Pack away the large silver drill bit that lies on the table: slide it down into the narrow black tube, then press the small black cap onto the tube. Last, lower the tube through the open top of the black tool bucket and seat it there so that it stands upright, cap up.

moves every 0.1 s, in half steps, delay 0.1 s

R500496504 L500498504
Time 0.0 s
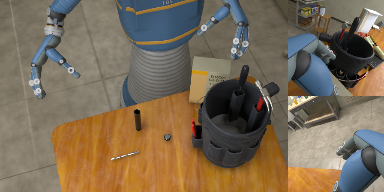C555 R390869526545554429411529465154t526483696i537667699m507668700r478668694e459748593 L567845557448568448426494566154t526517696i537333699m507332700r478331694e662767673

hold
Li502500500m501500500r500517502
Li503500500m502500500r500566490
Li504500500m503500500r502593454
L502496502m503500500r504578417
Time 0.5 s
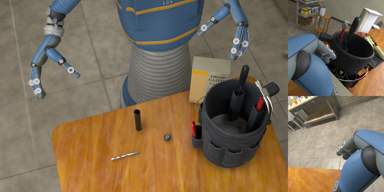C555 R390869526545555429411529465154t526483696i537667699m507668700r478668694e459748593 L566845557448568448426493566154t526517696i540333699m509332700r478400680e662767673

R502496502 Lr504536427
hold
Lr500500489
hold
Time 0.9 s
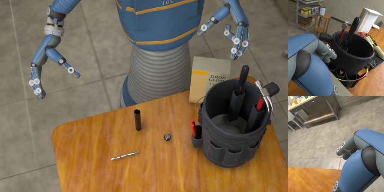C555 R390869526545555429411529465154t526483696i537667699m507668700r478668694e459748593 L567845557448568448426493566154t526518696i541333699m511332700r482436608e662767673

Ri499500500m500497500
Ri496500500m500469498r500484502 L500498504
Ri493500499m501430477r500434490
Ri492500499m503415440r502407454
Ri494501499m503439433r504421417
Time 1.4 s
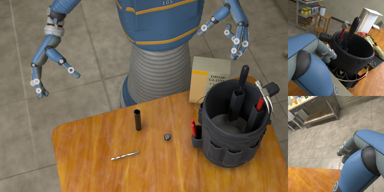C555 R391869526545555429411529465140t526483696i533666698m507631695r478642695e459748593 L567845557448568448426494566154t526518696i541333699m511332700r481436607e662767673

Rm503475453r504464427
Rm501494482
Rm500498490r500500489
Rm500500493
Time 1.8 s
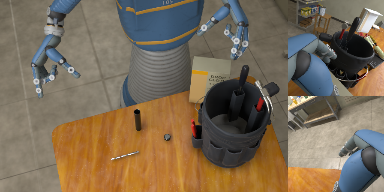C555 R391869526545555429411529466111t527482696i527668697m511570627r482564609e459748593 L567845557448568448426494566154t526518696i541333699m511332700r481436607e662767673

hold
Rt500507502i499485503m500500498 L496498500t500493502i500511501m500507500
Rt500512502i499480503 L488500497498502498500t500489502i500516501m500512500
Ri500483501 L471504485498504498500t500489501i500513500m500512500
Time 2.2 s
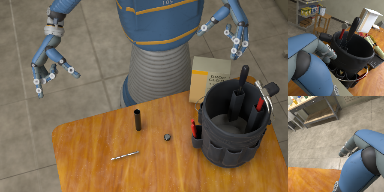C555 R391869526545555429411529465108t527484697i527664698m511570620r481564607e459748593 L567845557448568448426494566154t526516697i541336699m511334700r481436607e662767673

Rt500512500i500490500 L447510472496506494500t500488500i500511500m500512500
Rt500510500i500490500 L422518457494510494500t500490500i500512500m500512500
Rt500510500i500488500 L398524446492512490500t500489500i501513500m500512500
R498498502t500510500i500490500 L381530441490514490500t500489500i501512500m500512500e408490364
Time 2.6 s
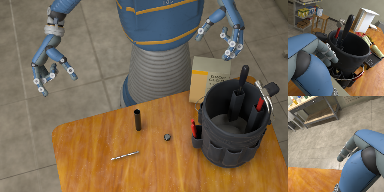C555 R391869526545555429411529466078t527502698i526641700m510570620r481564607e460748593 L559847552448568449428497569118t527499698i541358700m511353699r481436607e654763661

Rt500510500i500490500 L371534441488514491500t500489500i500512500m500512500e396498356
Rt500510500i500496500 L367538444490512492500t500490500i500512500m500512500e390508359
Rt500509500i500496500 L368542448490512492500t500490500i500505500m500512500e384514363
R502496504t500509500i500497500 L368544450490510494500t500490500i500505500m500511500e380522369
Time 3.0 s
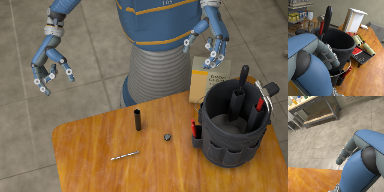C555 R390869525545555429411529466061t527514698i527630700m510570620r481564607e460748593 L539853543449569449433504574089t527486698i542373700m511368700r481436607e637762640

Rt500501500i500495500m500500499r500500499 L368548454490510494500t500490500i500504500m500505500e377530377
Rt500500499i500499500m501500500 L370552455490508496500t500501500i500502500m500501500e375540383
Rt500501500i500498500m501500500 L372560457490508496500t500494499i500505499m500504499r500500497e377550389
Rt500510499i501491499m500500497r500501497 L380570459490508500500t500497500i500501500m500502500r500500499
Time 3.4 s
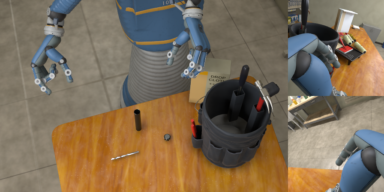C555 R390869526545555429411529466055t527518698i527627700m511570619r481564606e460748593 L522859535449569449436509576075t527477698i542377700m511375700r481436607e623764627

Rt500501500i500500499m499500500r500500501 L390586461492508502500t500492499i500504500m500504499r500500498
Rt500501500i500503500r500500501 L406602462492506508500t500499500i500498500m500499500r500500502
Rm500500502 L424616465493506514500i500499500
L445630468493504520500
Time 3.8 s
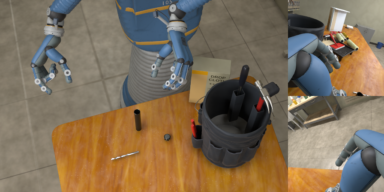C555 R390869526545555429411529466051t527521698i527626700m510570619r481564606e460748593 L502874527447567448439512579068t527472698i542379699m511378699r481436606e603777608

L465638473495504524500e489656422
L479646477495504526500e505666432
L487648479497504528500e514672443
L487644479497502528500e510668454
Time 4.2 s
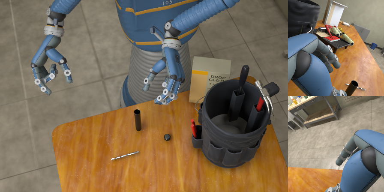C555 R390869526545555429411529466051t527522698i527627700m511570619r481564606e460748593 L495892523439560448440508580070t527473698i542378699m511377699r481436607e601794599

L483630477497502524500e498656464
L479604477499500518500
R500496504 L477572479499500512500
L481540485
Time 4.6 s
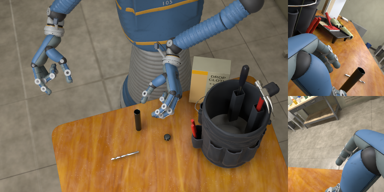C555 R390869526545555429411529466051t527522698i527627700m511570619r481564606e460748594 L491913518430550448441501581070t527473698i542378699m511377699r481435607e601821592

L490518492
hold
hold
hold
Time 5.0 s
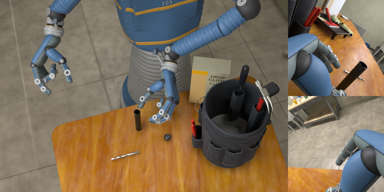C555 R390869526545555429411529466051t527522698i527627700m511570619r481564606e460748594 L489917516429548448441500581070t527473698i542378699m511377699r481436607e600824592

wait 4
R502494506 L502494504
R502492506
L504492504
hold
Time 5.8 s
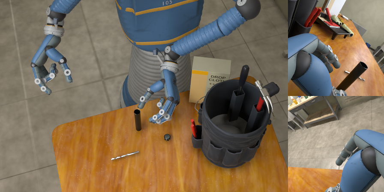C555 R390869526545555429411529465051t527522698i527627700m511570619r481564606e460747594 L489917516430549448441500581070t527473698i542378699m511377699r481436607e600824592

hold
hold
L500498502t500499500
L492500496t500491500i500509500m500508500
L484504489t500497500i500501500m500501500r500500499
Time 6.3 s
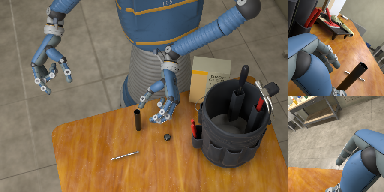C555 R390869526545555429411529465051t527522698i527627700m511570619r481564606e460747594 L489917516430549448441500581066t527471698i542379700m511379699r481436607e600823592

L473506479500498502500t500491499i499504499m500504499r500500496
L465508473t500497500i500504500m500504500r501500500
L461510472i500504501m500504501r500500501
R502496504 L461508472t500498501i500503501m500503501
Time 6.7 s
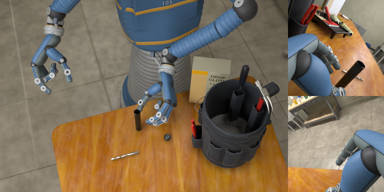C555 R390869526545555429411529466051t527522698i527627700m511570619r481564606e460747594 L485918513430548448440500580055t527465697i542385699m511384699r482436605e597825591

L465506475t500498500i500501500
L469504481t500489498i499506498m500506498r500499496
L482500489t500498500i500503500m500502500r501500500
Lt500494499i500505499m500503499r500500497
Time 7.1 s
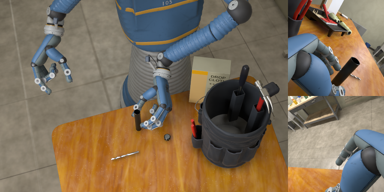C555 R390869526545555429411529466051t527522698i527627700m511570619r481564606e460747594 L480920508430548448440500580044t527459697i541389699m511388699r482435604e591828590

Lt499505501i501498501m500499501r500501503
L500496502
hold
hold
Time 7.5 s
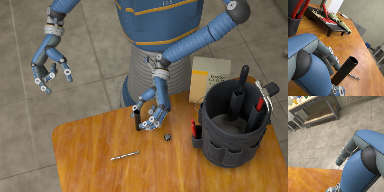C555 R391869526545555429411529466051t527522698i527627700m511570619r481564606e460747594 L479920508430548448440500580049t526462698i542388700m511388699r482436607e590828590

Lt500495500i500505500m500505500
hold
Li500506500m500505500
Lt500496500i500506500m500505500
Li500505500m500505500
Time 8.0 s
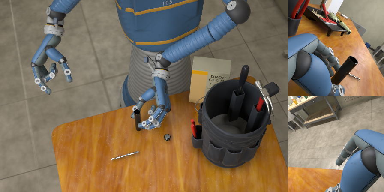C555 R390869526545555429411529465051t527522698i527627700m511570619r481564606e460747594 L479920508430548448440500580039t526458698i542393700m511393699r482436607e590828590

Lt500497500i500506500m501505500
Lt500496500i500506500m501505500
Lt500496500i500506500m500505500
Lt500496500i500506500m500505500
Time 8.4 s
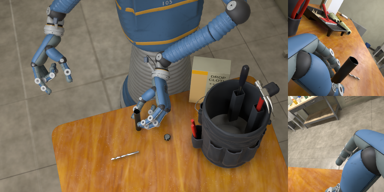C555 R390869526545555429411529465051t527522698i527627700m511570619r481564606e460747594 L479920508430548448440500580029t527454698i542400700m511399699r482436607e590828590

Lt500501500i500501500m500501500
Lt500494499i499503499m500502499r500499498
Lt501487497i498506498m499504498r500500495
Lt501482495i498508497m499507497
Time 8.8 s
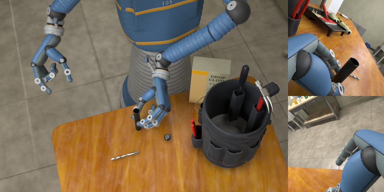C555 R390869526545555429411529465051t527522698i527627700m511570619r481564606e460747594 L479920508430548448440500580025t527453698i542403700m511401700r482436606e590828590

Lr500500495
Lt502483496i499510497m500508497r500500495
Lr500500495
Lr500499496
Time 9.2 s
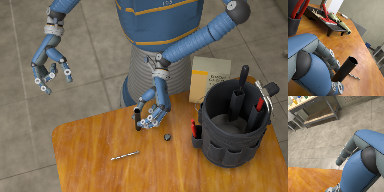C555 R390869526545555429411529465051t527522698i527627700m511570619r481564606e460747594 L479920508430548448440500580022t526450697i542403700m511402699r482435600e590828590

Lr500499496
Lr500499496
Lr500499496
hold
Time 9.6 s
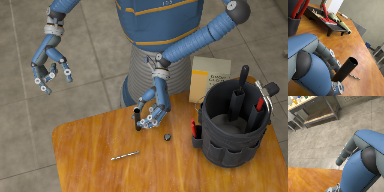C555 R390869526545555429411529465051t527522698i527627700m511570619r481564606e460747594 L479920508430548448440500580022t527450698i542403700m511402699r482434594e590828590

R504498502500498502500t501507494i501492491 L502492502r500498498
R508502496500496504500t502514487i502488485 L502480502
R519510485500490508500t502514479i503488480 L498460500498502496500r499498498
R531520473501484512500t501505490i503490487 L494432494494506492500
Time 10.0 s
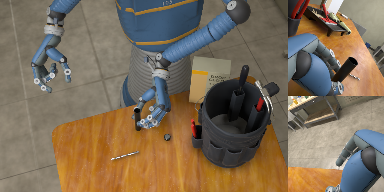C555 R391869526545555430411529465038t528530692i528618691m511570619r481564606e461748594 L479920508430548448440500580022t526450698i542404700m511402699r482432591e590828590

R546530458501476518500t500499496i502490494 L485410487487512485500
R558538446501468524500t500508496i501490499 L477398479483518477500
R565546437503464528500t500512495i500495500 L471396471479522469500
R569550435503462528500i500497500 L467400465475526465500
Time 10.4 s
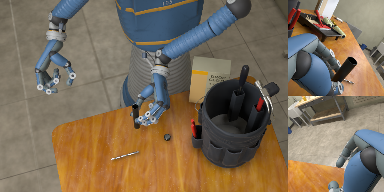C555 R396874520548559435413522456024t529537680i531605678m511570619r481564606e464753588 L477909506430550449444507583022t526450698i542404700m511402699r481431590e589818591

R571554433501462528500t500505499 L466406463473528465500e469430513
R571556433501460528500t500504499 L466412463471530465500e473442513
R573558433501460528500t501506498i501496498m500500497r500500497 L470414459471530467500
R573558433501460530500t500498500i500499500m500500501r501500500 L472418455469530469500
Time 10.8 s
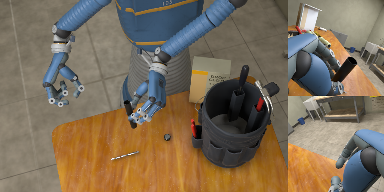C555 R407883510551568447422510438012t529548676i531602678m511570619r481564606e472764581 L471895500433556451460528587022t526450698i542404700m511402699r481431590e584805593

R573560435501460530500t501501500i501495499m500500498r500500498 L476420451469530471500
R573560435499462530500t500497501i500501501m500500502r500500502 L478422447467530473500
R573560435499462528500t500500501e523556471 L482424445465532475500
R571558435501462528500e513548475 L484428443465532477500
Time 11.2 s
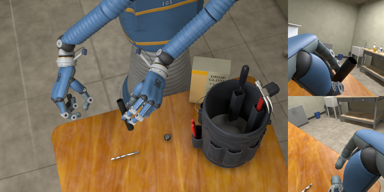C555 R418893500550576459436500423009t530550676i532599678m511570618r482564605e480775575 L467884492435560453481546586022t526450698i542404700m511402699r481431590e582798595

R567554437501460528500e501532478 L488432442463532480500
R565548439503460530500e495526482 L490436444463532482500
R564544441503460530500e501530482 L494444446463532484500
R562540443503462530500e493522484 L496452450463532486500
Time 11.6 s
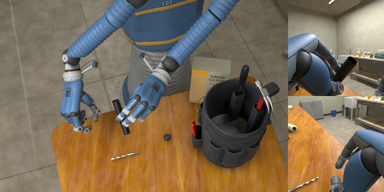C555 R428903491546584471455493411011t529549676i532601678m511570620r482564607e481781572 L464873483434560454503563578022t526450698i542404700m511402699r481431590e583799595

R558534448503464528500e489518484 L502460454465530487500
R552530452503466526500e491520486 L506466458468528489500e519594477
R544524454503468524500 L506472462470526491500e503588482
R544526456503468526500 L506474464470524493500
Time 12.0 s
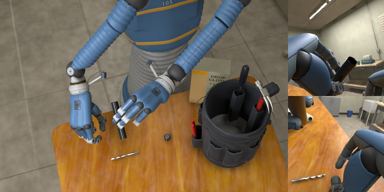C555 R437910482538591482476491403011t529549676i532601678m511570620r482564607e480782571 L462866475432558456522574563022t526450698i542404700m511402699r481431590e588808593

R548528452503466526500 L507476466470522493500
R554538450503462528500 L505480472476520495500
R556546448505460528500 L503484482482516497500
R552558452505462528500 L502490492488510499500
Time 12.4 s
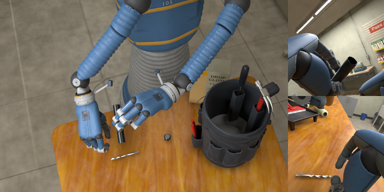C555 R443915475528595491495492400011t529549676i532601678m511570620r482564607e483787570 L463862469429555456534581547022t526450698i542404700m511403699r481431590e586815591

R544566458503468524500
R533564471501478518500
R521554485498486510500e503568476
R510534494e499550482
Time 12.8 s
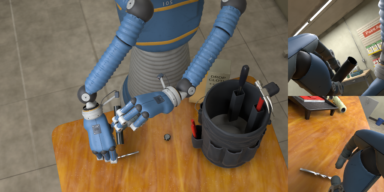C555 R450926468516599500515497401011t529549676i532601678m511570620r482564607e485797566 L462862467427554457537583541022t526450698i542404700m511403699r481431590e583817591

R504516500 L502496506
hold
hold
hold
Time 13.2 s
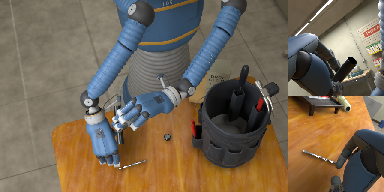C555 R451931467515599499518497402011t529549676i532601678m511570620r482564607e486801565 L462861467427553457536583541022t526450698i542404700m511403699r481431590e583817591

hold
R504494498
R510492490
R519488475498502500500
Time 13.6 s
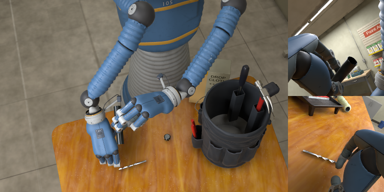C555 R451931467515599499518496402011t529549676i532601678m511570620r482564607e486801565 L462861467427553457536583541022t526450698i542404700m511403699r481431590e583817591

R528486463
R536492452
R538498450
R532504457
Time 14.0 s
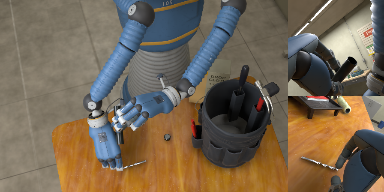C555 R455930461515599499517496402011t529549676i532601678m511570620r482564607e486802565 L462861467427553457536583541022t526450698i542404700m511403699r481431590e583817591

R523504469
R513502483
hold
R504496502498502500500
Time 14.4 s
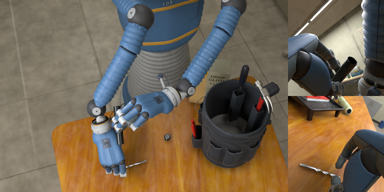C555 R458931456514599499517497402011t529549676i532601678m511570620r482564607e485804564 L462862467427553457536583541022t526450698i542404700m511403699r481431590e583817591

R502496504
hold
hold
R502504502500498500500
R502512502
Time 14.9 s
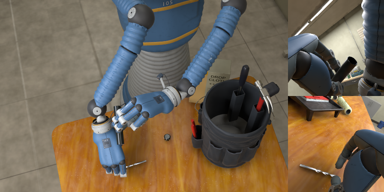C555 R459931456514599498516496401011t529549676i532601678m511570620r482564607e485804564 L462861467427553457536583541022t526450698i542404700m511403699r481431590e583817591

R504522502500496500500e489540484
R502526502
R502526502
R502522502
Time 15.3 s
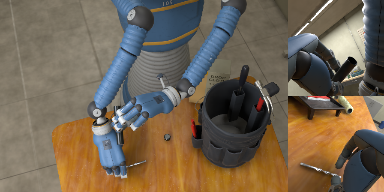C555 R459934455514599499518496402011t529549676i532601678m511570620r482564607e485807563 L462861467427553457536583541022t526450698i542404700m511403699r481431590e583817591

R502516502
R502514504
hold
hold
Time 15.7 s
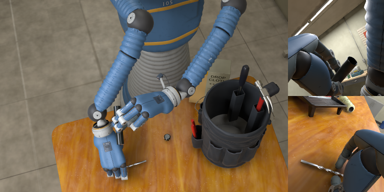C555 R459938455515599499518496402011t529549676i532601678m511570620r482564607e484809562 L462861467427553457536583541022t526450698i542404700m511403699r481431590e583817591

hold
hold
Rt500505500i500495500
hold
Ri500495500
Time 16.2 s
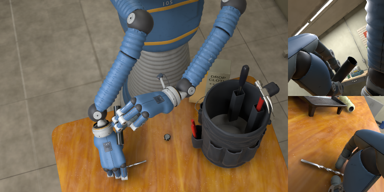C555 R459938455514599499518496402007t530552676i532599679m511570620r482564607e484810562 L462861467427553457537583541022t526450698i542404700m511403699r481431590e583817591

Ri501495500
Rt500501500i501495500
Rt500502500i501495500
Rt500503500i500495500
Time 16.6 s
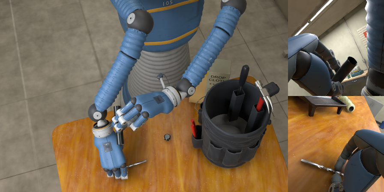C555 R459938455514599499518496402001t530554676i533593679m511570620r482564607e484810562 L462861467427553457536583541022t526450698i542404700m511403699r481431590e583817591

Rt500503501i500495500
Rt500504500i500495500
Rt500504500i501495500
Rt500504500i500499500
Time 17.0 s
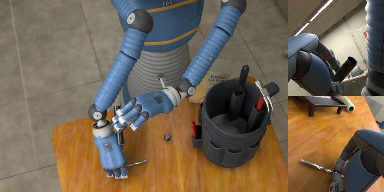C555 R459938455514599499518496402000t530558676i533588679m511570620r482564607e484810562 L462861467427553457536583541022t526450698i542404700m511403699r481431590e583817591

Rt500501499i500498498m500500499r500500499
Rt500502499i500497498m500500497r500500497
Rt500503499i501495498m500500496r500501496
Rm500500496r500501496
